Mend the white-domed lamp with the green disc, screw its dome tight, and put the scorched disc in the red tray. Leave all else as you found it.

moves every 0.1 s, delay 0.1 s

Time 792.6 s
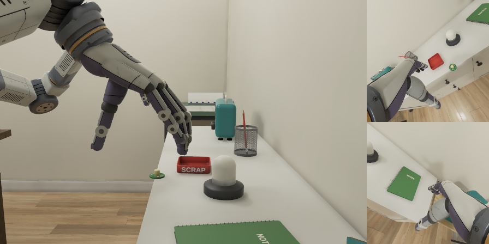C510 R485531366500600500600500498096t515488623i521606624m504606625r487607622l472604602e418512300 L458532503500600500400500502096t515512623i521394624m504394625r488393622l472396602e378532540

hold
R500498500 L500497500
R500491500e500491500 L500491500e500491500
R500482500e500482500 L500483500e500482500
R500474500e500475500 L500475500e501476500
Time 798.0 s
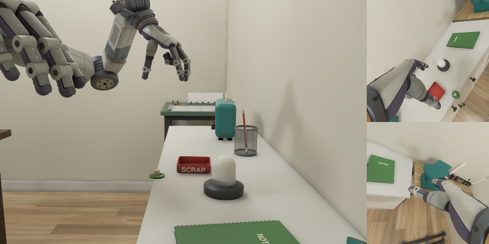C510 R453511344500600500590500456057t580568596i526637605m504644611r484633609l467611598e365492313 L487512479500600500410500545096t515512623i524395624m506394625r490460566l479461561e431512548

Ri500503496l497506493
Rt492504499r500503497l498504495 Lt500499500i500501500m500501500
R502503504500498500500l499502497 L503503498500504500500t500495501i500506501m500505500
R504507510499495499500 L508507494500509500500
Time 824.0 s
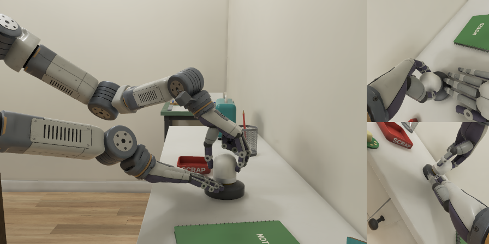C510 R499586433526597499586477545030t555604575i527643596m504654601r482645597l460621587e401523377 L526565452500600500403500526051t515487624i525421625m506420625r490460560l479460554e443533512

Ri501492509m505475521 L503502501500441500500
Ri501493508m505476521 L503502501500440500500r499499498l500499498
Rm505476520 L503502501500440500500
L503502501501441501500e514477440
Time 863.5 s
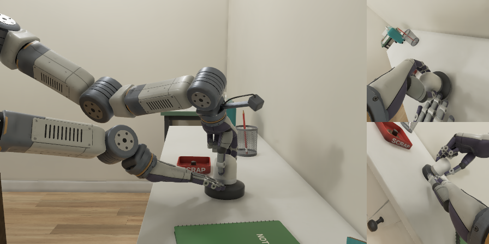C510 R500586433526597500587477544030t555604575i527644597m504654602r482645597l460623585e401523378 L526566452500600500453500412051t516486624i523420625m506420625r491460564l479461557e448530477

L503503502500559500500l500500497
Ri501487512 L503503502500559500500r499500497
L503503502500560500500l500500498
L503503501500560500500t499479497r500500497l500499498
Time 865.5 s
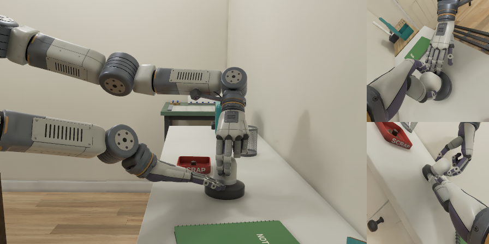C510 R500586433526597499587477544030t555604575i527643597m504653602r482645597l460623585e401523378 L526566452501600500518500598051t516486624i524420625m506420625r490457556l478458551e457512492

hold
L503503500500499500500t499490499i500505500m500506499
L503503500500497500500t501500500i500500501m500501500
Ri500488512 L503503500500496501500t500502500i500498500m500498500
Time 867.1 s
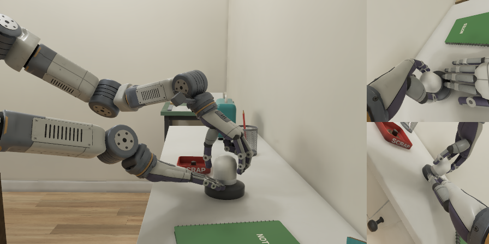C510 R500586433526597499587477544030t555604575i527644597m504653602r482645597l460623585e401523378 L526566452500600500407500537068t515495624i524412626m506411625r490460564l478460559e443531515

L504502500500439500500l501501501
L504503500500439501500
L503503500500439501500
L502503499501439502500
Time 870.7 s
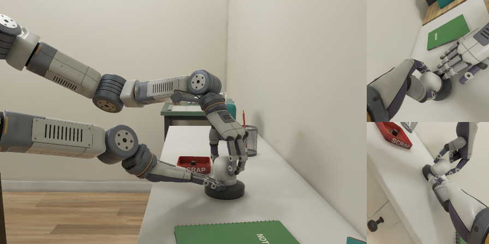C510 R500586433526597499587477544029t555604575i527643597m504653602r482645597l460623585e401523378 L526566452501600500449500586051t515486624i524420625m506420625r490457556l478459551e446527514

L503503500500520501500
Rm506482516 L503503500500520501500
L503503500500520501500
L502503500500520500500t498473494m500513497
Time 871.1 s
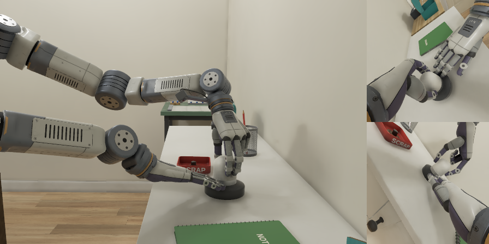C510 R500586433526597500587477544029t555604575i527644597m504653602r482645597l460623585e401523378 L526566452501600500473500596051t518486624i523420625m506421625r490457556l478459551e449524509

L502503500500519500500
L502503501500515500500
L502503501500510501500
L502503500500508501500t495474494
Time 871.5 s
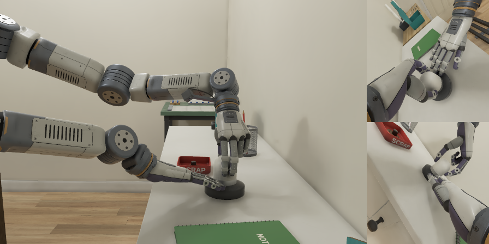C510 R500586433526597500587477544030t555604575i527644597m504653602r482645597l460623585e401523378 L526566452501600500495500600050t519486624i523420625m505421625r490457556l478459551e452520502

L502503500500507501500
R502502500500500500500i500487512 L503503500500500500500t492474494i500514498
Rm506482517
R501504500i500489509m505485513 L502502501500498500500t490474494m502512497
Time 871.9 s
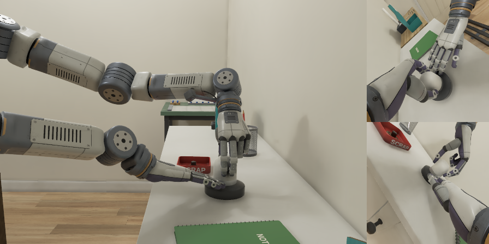C510 R501585434530595502585472544023t555604575i527637603m507647608r482645597l460623585e401524377 L527566452501600500498500600050t520486624i523420625m505421625r490457556l478459551e453519500

Ri499494504m503490508 L502502501
Ri499496503m502492506
Rm502493505 Lt496478496i500512499m501511498
Ri499498502m501494505 L502502501500500500500t495489499i500506500m500505499
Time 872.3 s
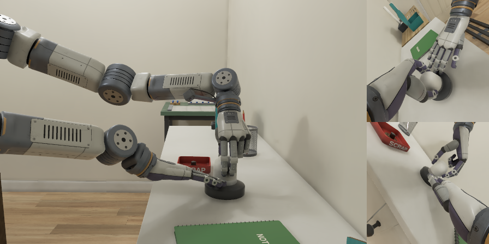C510 R501585434530596502586473544021t555604575i527635605m507646610r482645597l460623585e401524376 L527566452501600500497500600050t520486624i524420625m506421625r490457556l478459551e453519501

Ri499499501m501495505 L502502501500498500500t500501500i500499500m500499500
Rm501495504 Lt499502500i499497500m500497500
Ri499499501m501496503 L502502501500499500500t500504500i499495500m500496500
R500500500497500505500i499500500m501497503 L502496500t498513500i500487500m500487500r500501502l500501502
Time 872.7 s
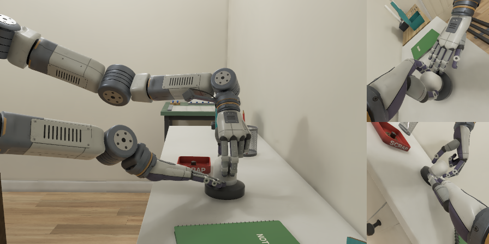C510 R500585434529596501586473544023t555604575i526636604m506648608r482645597l460623585e401524376 L527566452501600500494500600055t520488624i524418625m505419625r490457556l478459551e452520502

R500490501496500506500m501497503 L501486500t497520500i500477499m500476500r500502506l500501503
R497477497496500507500i500501499m500496504 L500471500t497518499i500482499m501480500r500501504l501503504
R490466490497500506500i501506494m499500500 L498458500t497512499r500503504l501501505
R481462478497500505500m499505495 L488452500r500502504
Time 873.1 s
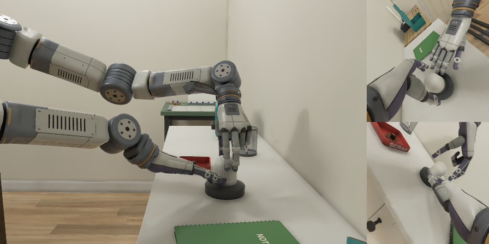C510 R500580433523597498587480545022t555604575i526637603m506645611r482645597l460623585e403520375 L527559452501600500494500600096t517507624i524396625m506396625r490458560l478461555e453519503

R474466471498500504500i501505495m499507493 L475455498
R473473470498500504500i500502498m499506493 L467466499l500500502
R476478474498500504500m499504495e490490464 L465476499500500501500r500500502
R482484481497500504500 L470485499
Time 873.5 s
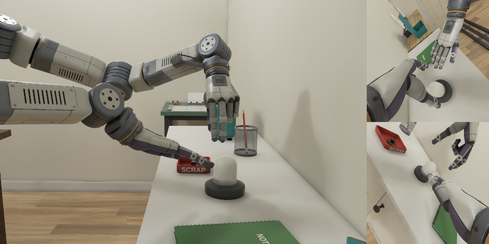C510 R490567422519598495588486545029t555604575i527643597m505652604r482645597l460623585e401513359 L518543452501600500494500600096t515511623i524396625m506395625r490461564l479461558e451518511

R487489486498500504500 L477491499r500499501l500500501
R493493492498500503500 L487495499r500499501
R498497495499500502500
L499500500
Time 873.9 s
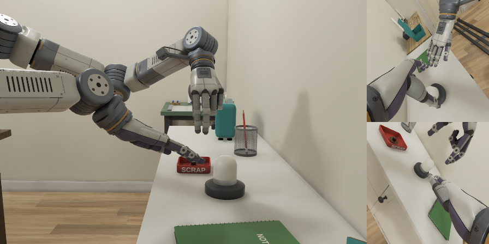C510 R485563417515599492588491546029t555604575i527643597m505653602r482645597l460623585e398510351 L510539452501600500494500600096t515511623i524396625m506395625r490460566l478461559e448519518

hold
hold
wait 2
L500499499
L498498499
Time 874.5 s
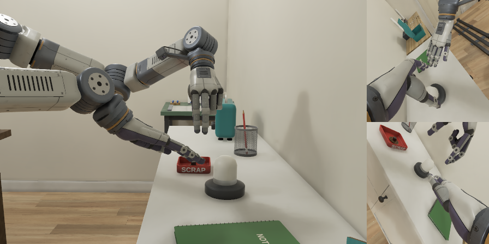C510 R485563417514599492588491546029t555604575i527643597m505653602r482645597l460623585e399510351 L509539452500600500494500600096t515511623i524396625m506395625r490460566l478461560e448520518

hold
hold
hold
hold
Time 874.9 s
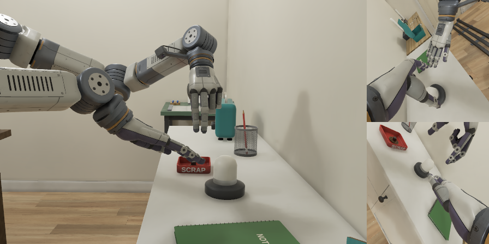C510 R485563417514599492588491546029t555604575i527643597m505653602r482645597l460623585e399510351 L509539451501600500494500600096t515511623i524396625m506395625r490460566l478461560e448519518

hold
hold
hold
hold
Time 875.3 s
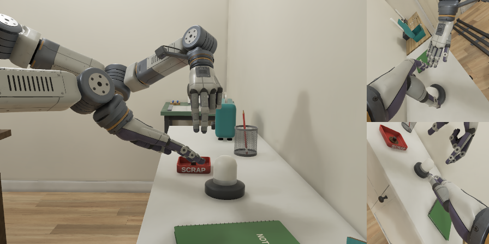C510 R485563417514599492588491546029t555604575i527643597m505653602r482645597l460623585e399510351 L509539451500600500494500600096t515511623i524396625m506395625r490460566l478461560e448520518

hold
hold
hold
hold
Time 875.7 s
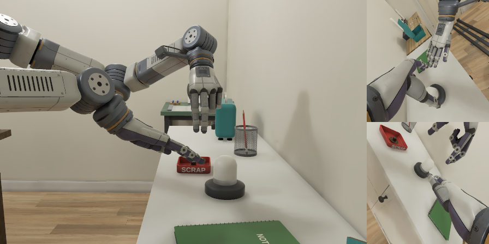C510 R485563417514599492588491546029t555604575i527643597m505653602r482645597l460623585e399510351 L509539451500600500494500600096t515511623i524396625m506395625r490460566l478461560e448520518

done
